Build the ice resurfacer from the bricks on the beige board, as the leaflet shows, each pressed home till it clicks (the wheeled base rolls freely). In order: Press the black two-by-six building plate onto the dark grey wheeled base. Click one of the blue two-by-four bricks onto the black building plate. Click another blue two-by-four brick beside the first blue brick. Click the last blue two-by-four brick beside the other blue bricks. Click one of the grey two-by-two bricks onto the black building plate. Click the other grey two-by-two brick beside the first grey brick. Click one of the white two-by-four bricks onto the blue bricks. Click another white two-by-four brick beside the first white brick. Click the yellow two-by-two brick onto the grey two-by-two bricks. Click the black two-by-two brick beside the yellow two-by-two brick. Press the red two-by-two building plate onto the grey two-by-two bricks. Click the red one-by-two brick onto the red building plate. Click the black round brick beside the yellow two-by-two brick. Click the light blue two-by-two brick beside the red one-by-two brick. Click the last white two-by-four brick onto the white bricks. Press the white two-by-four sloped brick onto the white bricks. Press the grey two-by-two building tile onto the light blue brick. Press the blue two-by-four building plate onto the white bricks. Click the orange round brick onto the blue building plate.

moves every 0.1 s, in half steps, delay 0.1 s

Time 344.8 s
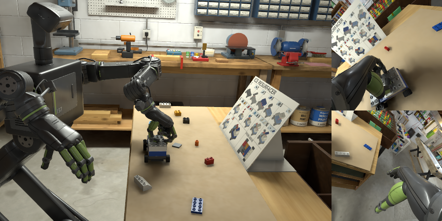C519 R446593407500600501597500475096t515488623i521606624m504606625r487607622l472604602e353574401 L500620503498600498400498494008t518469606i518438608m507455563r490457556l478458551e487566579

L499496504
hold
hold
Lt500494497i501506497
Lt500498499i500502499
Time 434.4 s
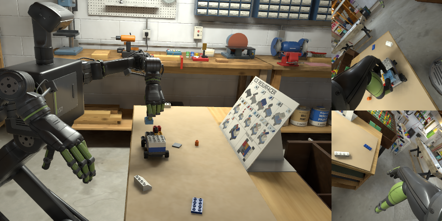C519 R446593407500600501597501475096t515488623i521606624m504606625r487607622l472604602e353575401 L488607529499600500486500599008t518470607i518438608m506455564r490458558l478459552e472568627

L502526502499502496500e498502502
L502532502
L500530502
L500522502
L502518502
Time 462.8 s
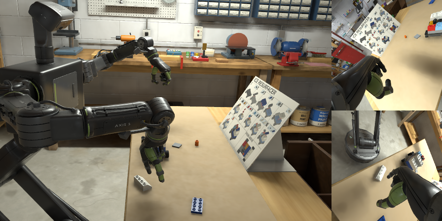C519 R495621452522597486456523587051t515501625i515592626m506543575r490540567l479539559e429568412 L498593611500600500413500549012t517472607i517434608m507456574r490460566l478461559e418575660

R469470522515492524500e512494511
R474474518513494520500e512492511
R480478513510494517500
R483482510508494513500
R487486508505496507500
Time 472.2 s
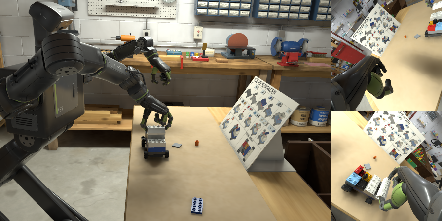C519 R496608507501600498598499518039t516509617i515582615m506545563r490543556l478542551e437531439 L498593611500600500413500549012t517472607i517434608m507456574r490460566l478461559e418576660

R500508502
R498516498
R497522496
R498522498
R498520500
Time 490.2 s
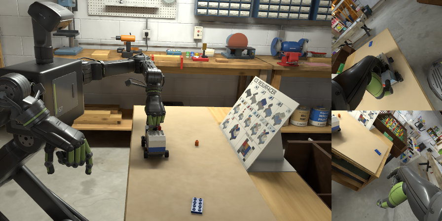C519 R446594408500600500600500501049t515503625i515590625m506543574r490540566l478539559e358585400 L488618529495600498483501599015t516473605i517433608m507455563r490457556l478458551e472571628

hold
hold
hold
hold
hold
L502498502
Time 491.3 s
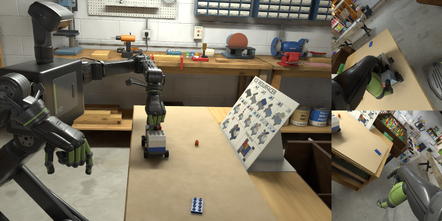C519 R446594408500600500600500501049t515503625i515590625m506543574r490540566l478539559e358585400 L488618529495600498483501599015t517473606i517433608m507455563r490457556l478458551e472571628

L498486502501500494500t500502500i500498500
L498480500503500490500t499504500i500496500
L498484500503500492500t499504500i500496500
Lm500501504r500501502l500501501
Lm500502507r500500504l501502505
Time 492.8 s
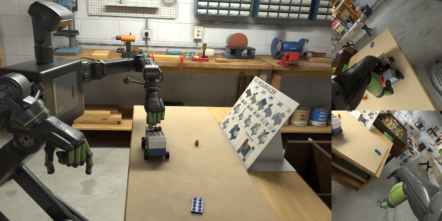C519 R446594408500600500600500501049t515503625i515590625m506543574r490540566l478539559e358585400 L488615529500600500483500599015t517474606i517432607m507456574r490460566l479461559e472569627

Lt500499500i500505500
Lt500497500i500505500
L500500500t501496500i501505500
L502500498t501496500i501505500
Lt500496500i500505500
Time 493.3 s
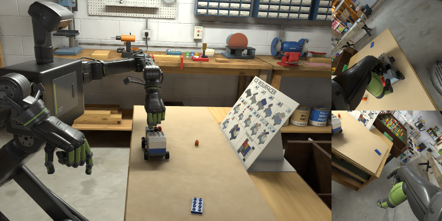C519 R446594408500600500600500501049t515503625i515590625m506543574r490540566l478539559e358585400 L489615528500600500483500599008t517471606i518440608m507456574r490460566l479461559e473569627

L502498500t500497500i500505500
L502500500t500497500i501505500
Lt500497500i501505500
L498504500t500496500
L498508500t500496500i500502500
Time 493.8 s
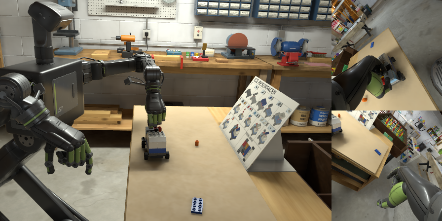C519 R446594408500600500600500501049t515503625i515590625m506543574r490540566l478539559e358585400 L489616527500600500483500599000t518465607i519447608m507456574r490460566l479461559e473569626

L498514502t500496500
L500518502t500497500
L501522504t500496500
L501524504
L499524506
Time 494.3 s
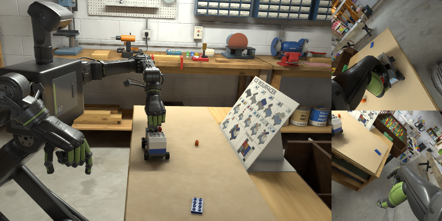C519 R446594408500600500600500501049t515503625i515590625m506543574r490540566l478539559e358585400 L489617526501600499483501599000t517461606i520449606m507456574r490460566l479461559e474571626

L499516506t500497501
L499500506
L501494506t500501500i499499501
L500494502t501497498i501503499m500500499r500500499l500500499
L500496502t501493496i501507496m500500497r500500497l500500498e500488498
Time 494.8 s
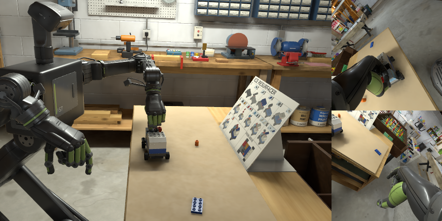C519 R446594408500600500600500501049t515503625i515590625m506543574r490540566l478539559e358585400 L489617527500600500483500599000t517460607i519448608m507456574r490460566l479461559e473570626

Lt501491496i501508496l501500497e500488498
Lt501492496m500500497r500500497l501499497
Lm500500497r500500497
R507494505t500504497i500493490 L500490502m500500497r500500497l501499498
R517486508t501509490i501489483 L498478502m500500497r500500497l500500498
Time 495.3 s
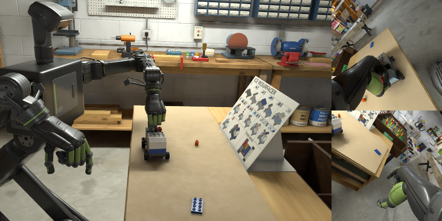C519 R446594408500600500600500501049t515503625i515590625m506543574r490540566l478539559e358585400 L489617527500600500483500599000t517459606i519449607m507456570r490460562l479460556e473569626

R540488515500502500500t501512483i501490484 L499464510500498500500t501497498i501503498m500500497r500500497l500500498
R572500525500506500500i501491491 L501456526500492500500t501499499i501501499m500500497r500499497l500500498
R597512533500508500500t500509491i501490498 L505450552500484500500i500501499r500499499l500499499
R610522540500508500500t501510497i501494500 L509452582500476500500m499500500r500498500l500499501
R612530539500508500500t501508499i501495500 L510454602498470500500m500500502r500499501
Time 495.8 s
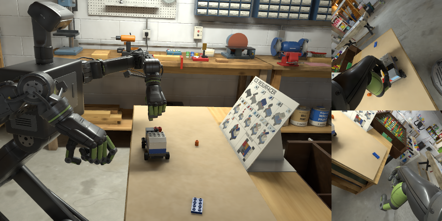C519 R461594412500600500600500498026t516517608i516573608m506543574r490540566l478539559e368571397 L490607532500600500477500597000t518460606i520448608m507456565r490459558l479460553e470566630

R612534537500508498500t500502500 L509460612500466500500m500500502r500500501l500500502
R612538537500508498500 L507464614500466500500m500500502r500500501
R612542536500508498500t500499500i500499500 L509468614500466502500
R610544536500508498500t500502500 L509470616500466502500r500500501
R609546534500508498500t500502499i500497499m500500499e612478537 L509472616502464500500
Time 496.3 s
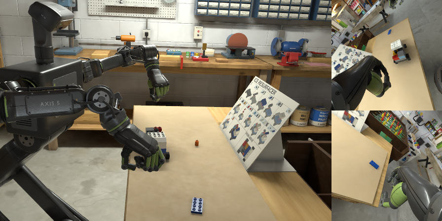C519 R492604422499600500600501491018t517523607i517568608m506543574r490540566l478539559e395555399 L493597561500600499449501586000t518460606i519448608m507456567r490459560l478459555e449568649

R607548534500506498500t500503500i500499500m500501500e611488546 L509476616502464500500
R605552532499506496500t500502499i500497499m500500499 L509478616500466500500
R595554530499508496500i500501500m500500501 L509484614500466500500
R578550524 L508488608502466500500t500499499i501501499
R554550515498504498500 L507494594502470502500
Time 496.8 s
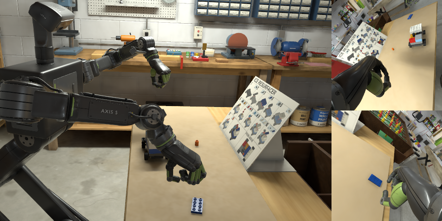C519 R520618432499600501599501485013t517527606i517566607m506544574r490540566l478539559e424554411 L496591593500600499424501565000t518460606i519448608m506456568r490459560l478459555e428573658

R529552506 L504502576502476500500
R510546499500502498500e517518510 L503508552502484500500e476514503
R499534496 L500510528500492500500
R498518498 L499508510500496500500
hold
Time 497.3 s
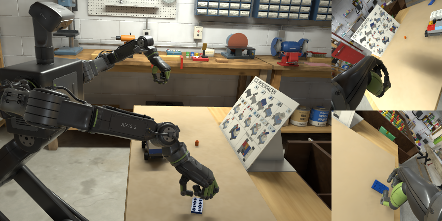C519 R528631434500600500599500483014t517527606i517567608m506544575r490540566l478539559e433560416 L498592611500600499413500549000t517460606i520448607m506456568r490459560l478459555e419577660

R498500498 L498500498i500502499
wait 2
Lt500498499
R498498498
R497498496 L495496495
R497498494
L496496497
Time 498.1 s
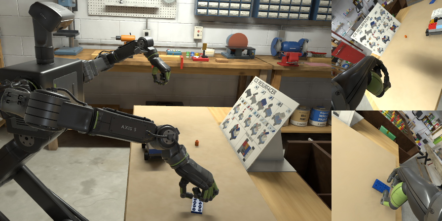C519 R528632434500600500599500483014t517527606i517567608m506544575r490540566l478539559e433560416 L498593611500600500412500548000t517460606i520448607m506456568r490459560l478459555e419577660

hold
hold
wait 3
R498506502500498500500
R501514506500494500500
R501518506
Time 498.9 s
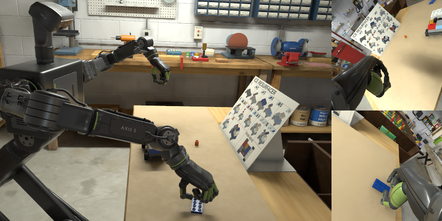C519 R528633434500600500599500484014t517527606i517567608m506544575r490540566l478539559e433561416 L497593611500600500412500548000t517460606i520448607m506456568r490459560l478459555e419577660

R500518502
R498514498
R498508498
hold
hold
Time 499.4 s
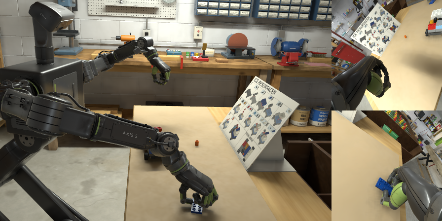C519 R528637435500600500599500486014t517527606i517567608m506544575r490540566l478539559e434563417 L497593611500600500412500548000t517460606i520448607m506456568r490459560l478459555e419577660

hold
Rt501504501i501495500
hold
Ri500495500
Rt500502500i500495500
Rt500502500i500495500
Rt500499499i500498499m500500499
Rt500503497i501496497m500500497r500500498l501501499
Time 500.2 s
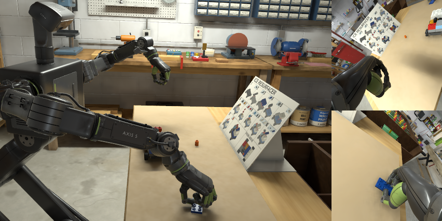C519 R528637435500600500599500486007t517530607i518562609m506543575r490540566l478539559e434563417 L498593611500600500412500548000t517460606i520448607m506456568r490459560l478459555e419577660

Rt500505497i501495497r500500497l501501497
Rt500504498i500497498m500500497
Rt500501499i500497499m500500497r500500497l501500497
Rm500500497r500500497
Rm500500497l500500498
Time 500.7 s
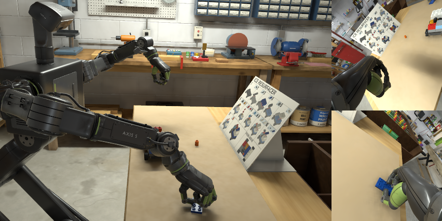C519 R528637435500600500599500486007t518530606i518562608m506544570r490540562l479539556e434563417 L497593611500600500412500548000t517460606i520448607m506456568r490459560l478459555e419577660

Rm500500497r500501498l500501498
R498490498
R498474498
R496456503500498500500i501497498m500501499r499501498l500501499
R493446505500494500500e490472497
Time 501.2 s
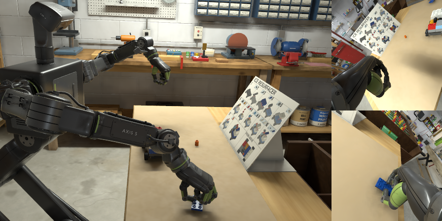C519 R528634435500600500599500486008t518530606i518562608m506544566r490541559l479540553e434562416 L498593611500600500412500548000t517460606i520448607m506456568r490459560l478459555e419577660

R487442522500484500500
R478448547500466500500
R469456569500452500500
R466460577500444500500
R464464581500442500500t500502498i500496498m500500499
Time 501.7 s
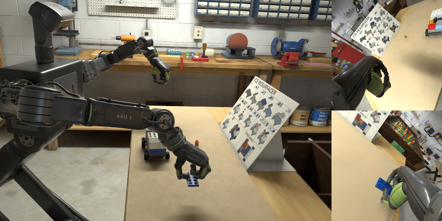C519 R523621446500600500599500514008t518530606i518562608m506545566r490542558l478541553e430557414 L497593611500600500412500548000t517460606i520448607m506456568r490459560l478459555e419577660

R463470582500442500500t500503498m500500498r500501499l500500499
R463474582500440500500t500504498i501495498e506506503
R463476582500440500500i501494497m500500498r500501498e513506508
R463478584502440500500e520508513
R464480581502442502500t500502498i501495498r500501499
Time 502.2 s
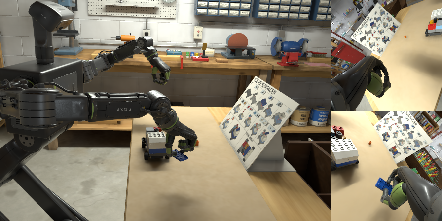C519 R514613469500600499577500564008t518530607i518562608m506545563r490543557l478541552e430558414 L497593611500600500412500548000t517460606i520448607m506456568r490459560l478459555e419577660

R464480581500440500500t500503498l500501499
R464482579500440500500
R462484580500442500500t500501499i501497498
R463486582500442500500m500500501r500499501l501499501e540506541
R464488581500442500500e543504549
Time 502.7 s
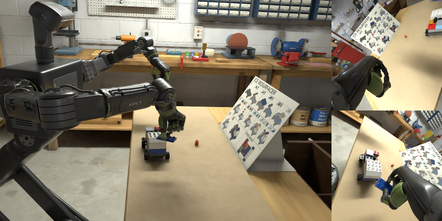C519 R504609491500600500532500595008t518531606i518562608m506545563r490543556l478542551e438561421 L498593611500600500412500548000t517460606i520448607m506456568r490459560l478459555e419577660

R466494577500444500500m500500502e543506553
R469500569500450500500r500500501l500500501e537508550
R473502556500460500500
R481508539500472500500
R489512522500482500500
